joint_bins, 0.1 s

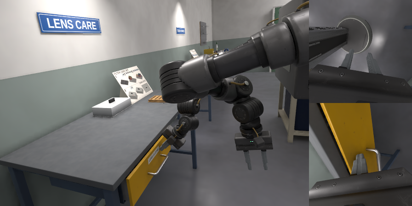R joints 71 1 -125 70 -34 -50 65, 630 -52 778, 71 -2 -71, -71 1 -71, 0. L joints 75 3 -122 134 -69 -25 126, 208 110 844, -17 0 -98, 98 -2 -17, 39. Torso joints 804. Base. Camera 268 806 1288, 39 -88 -28, -92 -38 -10

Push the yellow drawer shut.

128 128 128 126 129 130 127 0 128 128 128 128 128 128 128 89 128 128 128 128
